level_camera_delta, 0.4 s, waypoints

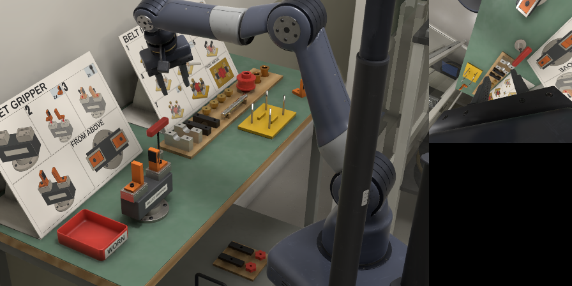R -90 784 1518, 17 94 28, -91 26 -31, 46. Base. Camera 1934, 0 53 85, 100 -1 0

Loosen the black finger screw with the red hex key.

R443541511483578528500
